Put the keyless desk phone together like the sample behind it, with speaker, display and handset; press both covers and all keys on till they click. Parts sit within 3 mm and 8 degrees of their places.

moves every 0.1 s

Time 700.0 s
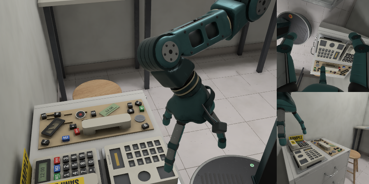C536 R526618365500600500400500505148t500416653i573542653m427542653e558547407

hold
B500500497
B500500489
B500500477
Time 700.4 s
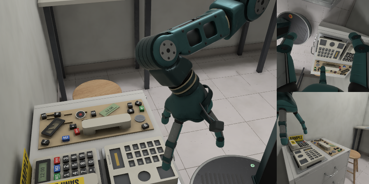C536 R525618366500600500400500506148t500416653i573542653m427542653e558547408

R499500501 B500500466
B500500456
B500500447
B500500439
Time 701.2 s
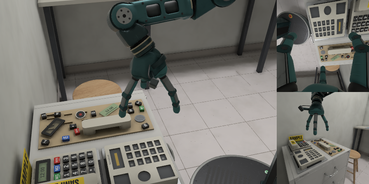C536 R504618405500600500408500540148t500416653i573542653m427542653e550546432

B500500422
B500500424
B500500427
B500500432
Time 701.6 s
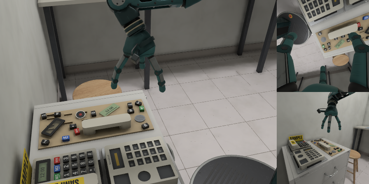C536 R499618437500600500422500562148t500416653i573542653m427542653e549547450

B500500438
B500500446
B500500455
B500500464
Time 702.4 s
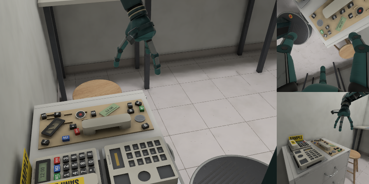C536 R500617462500600500435500576148t500416653i573542653m427542653e552547466

R499500500 B524500501
B538500500
B549500500
B556500500
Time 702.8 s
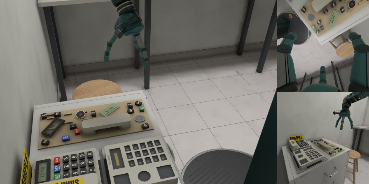C536 R488617475500600500435500576148t500416653i573542653m427542653e543547478

B559500500
B559500500
B556500500
B549500500
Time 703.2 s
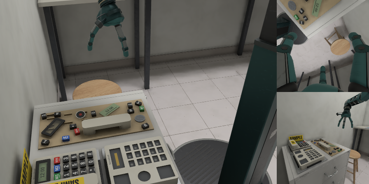C536 R471618495500600500435500576148t500416653i573542653m427542653e526546497

B538500500
B525500500
B512500500
B502500504
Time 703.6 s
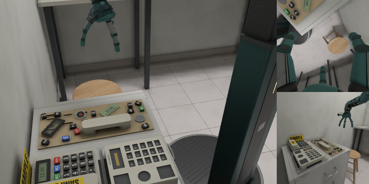C536 R464618503500600500435501576148t500416653i573542653m427542653e518546507

B499500512
B499500523
B500500533
R498502501 B500500543
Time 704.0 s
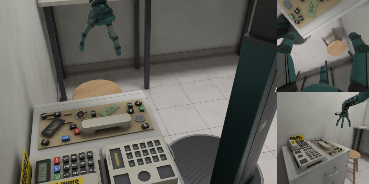C536 R465617492500600500429500571148t500416653i573542653m427542653e517546502

B501500551
B500500559
R501499498 B500500565
B500500570
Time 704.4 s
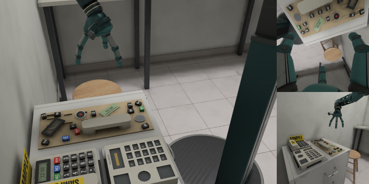C536 R465618468500600500417500556148t500416653i573542653m427542653e515546489

B500500574
B500500577
R500500500 B500500579
B500500579
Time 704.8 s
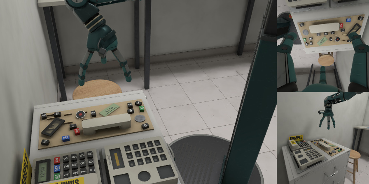C536 R472618439500600500406500535148t500416653i573542653m427542653e515546471

B500500577
B500500575
B500500571
B500500566
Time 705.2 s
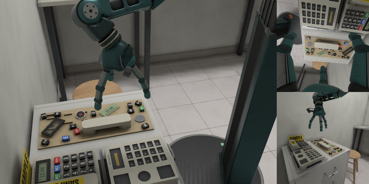C536 R485618414500600500401500513148t500416653i573542653m427542653e520547455

R499500501 B500500559
B500500552
B500500543
R500500501 B500500534
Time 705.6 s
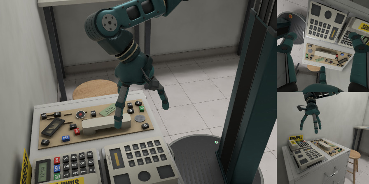C536 R497618399500600500400500498148t500416653i573542653m427542653e526546444

B500500524
B500500514
R499499501
hold
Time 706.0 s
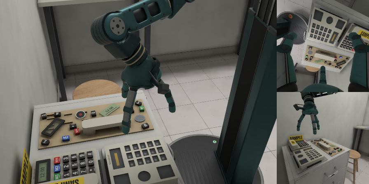C536 R500617396500600500400500495148t500416653i573542653m427542653e528547441

R499500501
hold
hold
R494500500497498503500t500501500i499500500m501500500
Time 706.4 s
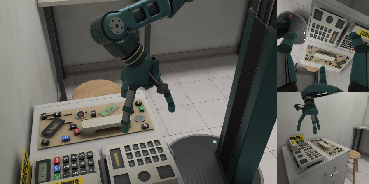C536 R499618396499600499400499494148t500416653i573542653m427542653e528547441

R485500499494495506500t500507500i494497500m506497500
R474500498491491512500t500512500i490494500m510494500
R466499497489487516500t500511500i490495500m510495500
R464498504490481518500t500508500i491495500m509495500
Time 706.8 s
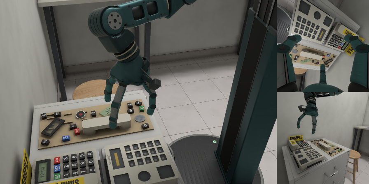C536 R486617395482597484405478480126t500429653i562536653m438536653e528549444

R466496511493477518500t500505500i491495500m509495500
R471496518497474517500t500505500i491495500m509495500
R476496523501473515500t500506500i491495500m509495500
R480497528505473514500t500507500i491495500m509495500
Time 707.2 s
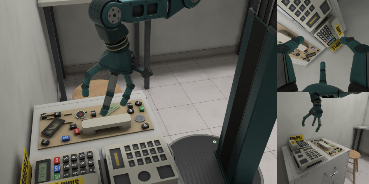C536 R475616402469591472424458450107t500435653i552530653m448530653e531554451

R484497531507472512500t500508500i490494500m510494500
R488498535509472510500t500508500i490494500m510494500
R492499540511472508500t500508500i490494500m510494500
R498501545513473505500t500508500i490494500m510494500
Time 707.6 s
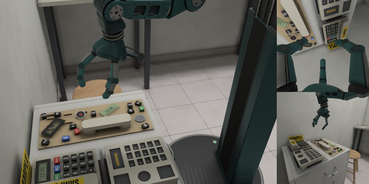C536 R469614418468590470459458419082t500445653i540523653m460523653e535559459

R504503550514474502500t500508500i489494500m511494500
R509506552513475499500t500510500i489494500m511494500
R510510552511476498500t500512500i495497500m505497500
R503516548509475501500t500513500i495497500m505497500
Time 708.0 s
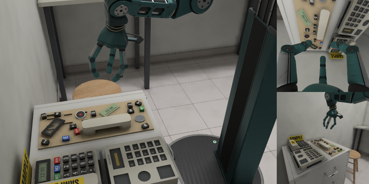C536 R473618444479595477498476403054t500460653i529517653m471517653e542564468

R495523543506474505500t500513500
R490533535503476507500t500510497i485491495m515491495
R489540526502480508500t500502499i499499499m501499499
R493535514501487506500t500501500
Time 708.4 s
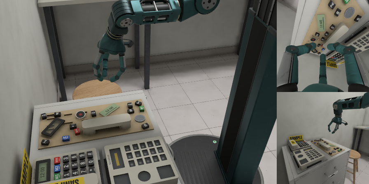C536 R469633458479594475533482407036t500470651i521512651m479512651e549567476

R497526504500494503500
R499514500i503502501m497502501
hold
hold
hold
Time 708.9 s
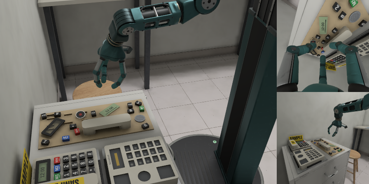C536 R469638458478594474536483408042t500470652i526515652m474515652e550567476

R500503500
R500509500e499508500
R500516499e500517500
R500522499e500521500
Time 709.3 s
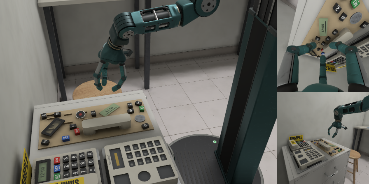C536 R469642458478594474536483408043t500470652i526515652m474515652e550571476

R500525500e499520499
R499523500e499519500
R500520500e499520500
R500519500e500520500
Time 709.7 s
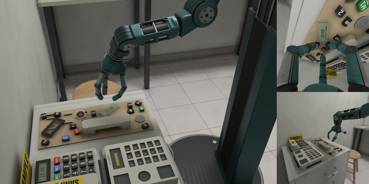C536 R469651458478594474536483408043t500470652i526515652m474515652e549580476

R500518500e500520500
R500515500e501520500
R500509500e501516500
hold
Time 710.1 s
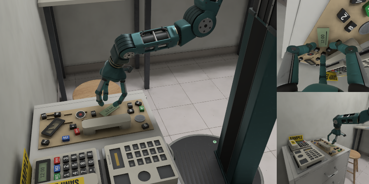C536 R469659458478594474536483408043t500470652i526515652m474515652e550588476

hold
hold
hold
R500501500
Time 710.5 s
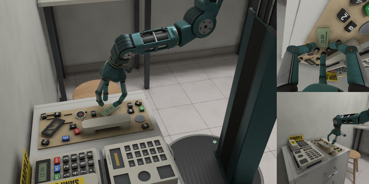C536 R469659458478594474536483408043t500470652i526515652m474515652e550588476

R500508500
R501516499
R500517499
R500513499
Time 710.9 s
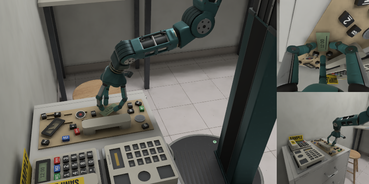C536 R469664458478594474536483408043t500470652i526515652m474515652e548588476

hold
R501502500
hold
Rt500505500i496497500m504497500
Rt500510500i491495500m509495500
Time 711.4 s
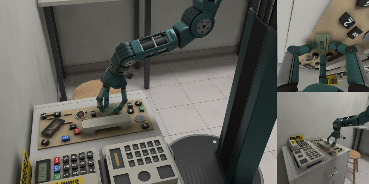C536 R469666458478594474536483408038t500473652i524514652m476514652e548587476

Rt500503500i496498499m504498499
Rt500503499i495497498m505497498
Rt500503499i495497498m504498498
hold
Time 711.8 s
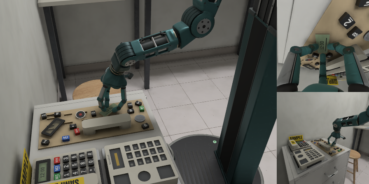C536 R469665458478594474536483408027t500478652i520512652m483510651e548587476

Rm502499500
hold
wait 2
R499493500
R500483498500499500500
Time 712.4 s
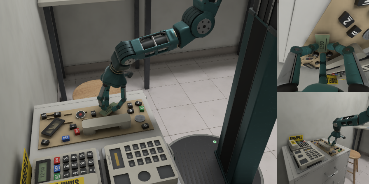C536 R469663458478594474536483408026t500478652i520511652m484509651e548588476

R502472489501495500500
R505465477501491499500
R507473462502485499500
R509487450502480499500
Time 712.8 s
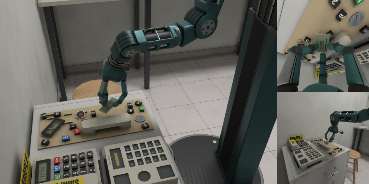C536 R472651445483595473551485415026t500477652i519511652m484509651e550588474

R510496445501477499500
R511499444500476499500
R511500444500477500500
R511500445499477500500
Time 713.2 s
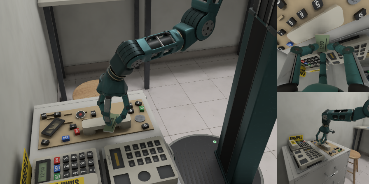C536 R476651420494595470577485438026t500477652i519511652m484509651e546586466

R511500445498477500500
R511500445498478500500
R510502448498479500500
R509505455497481500500
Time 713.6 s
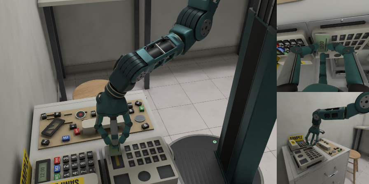C536 R481652397505595468593484468026t500477652i519511652m484509651e541581456

R506510473498488500500
R502513490499496500500
R500509499
R499503501499500500500
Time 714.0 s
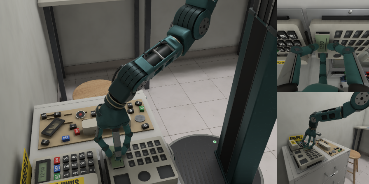C536 R482656391507594467595484475026t500477652i519511652m484509651e538578451

hold
hold
R501502501496499501500
R502504502493499501500
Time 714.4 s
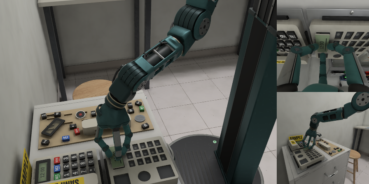C536 R482657392507593463596483476026t500477652i519511652m484509651e539579452

R502504502495499501500
R500502501
R500501500t500501499i498499499m499501500
Rt500497500i502501500m495503501
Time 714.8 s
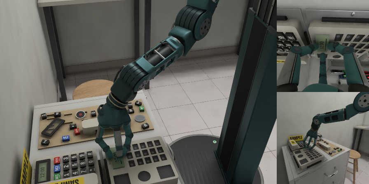C536 R482657392507592460596483477026t500477652i519511652m484509651e540580454

Rt500495500i504503500m492504501
R500500500i505503501
Rm496502501
hold
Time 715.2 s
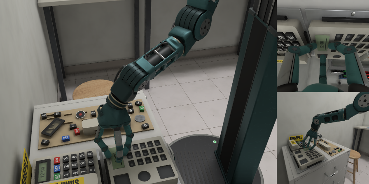C536 R482657392507592460596483477038t500472652i523513652m476514652e540580454

hold
R500499500
R500497501t500502500i499499500m502499500
R499497505t500504500i496498500m504498500
R497499510t500504500m504497500
